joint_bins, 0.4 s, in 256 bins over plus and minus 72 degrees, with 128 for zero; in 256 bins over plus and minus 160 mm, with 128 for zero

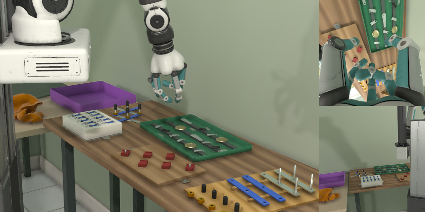R joints -33 26 136 39 1 37, 414 236 202, 24 17 -96, 73 -68 7, 51, tips 0 -60 147, 56 -18 146, -12 -17 93, -12 17 147, -20 -6 147. Torso joints 866. Camera 193 -1296 634, 11 95 -29, 99 -11 1

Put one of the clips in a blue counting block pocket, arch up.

115 136 126 98 112 173 82 128 128 128 128 128 128 128 128 128 128 128 128 128 128 128 128
